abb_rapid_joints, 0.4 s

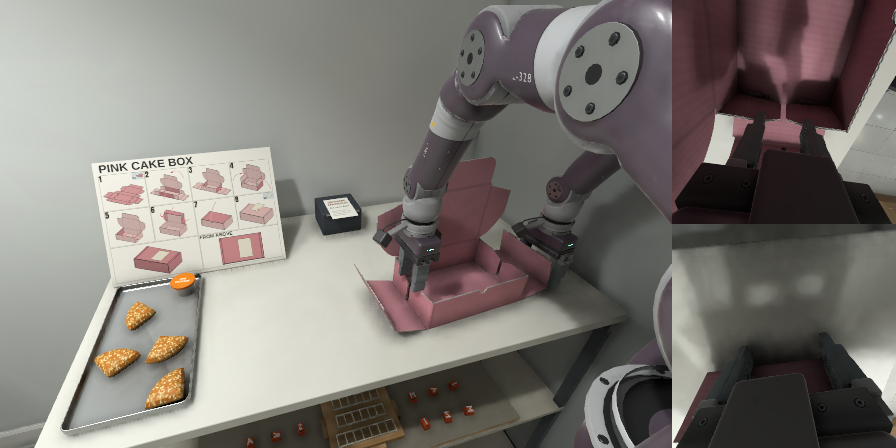R joints 3 63 31 57 -2 29 82, 519 -219 882, 0 -1 -100, -99 -11 0, 84. L joints -8 57 23 70 0 30 -80, 520 127 940, 0 0 -100, -100 -5 0, 45. Torso joints 879. Base. Camera 33 424 1418, 82 -22 -53, -26 -96 -1
T_ROB_R: MoveAbsJ [3.3,63.5,30.5,57.3,-1.6,28.6,81.7], vmax, fine, tool0;
T_ROB_R: g_MoveTo 84.4;
T_ROB_L: MoveAbsJ [-7.6,57.2,22.9,69.8,0.2,29.7,-79.9], vmax, fine, tool0;
T_ROB_L: g_MoveTo 44.9;
Set_torso [878.7];
Set_base [0.0,0.0,0.0];

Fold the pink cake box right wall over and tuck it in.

T_ROB_R: MoveAbsJ [0.0,47.0,41.1,70.7,-4.7,8.1,79.7], vmax, fine, tool0;
T_ROB_L: MoveAbsJ [-7.6,58.4,22.9,69.1,0.3,29.6,-80.0], vmax, fine, tool0;
T_ROB_L: g_MoveTo 46.1;
Set_base [0.1,-0.1,0.0];
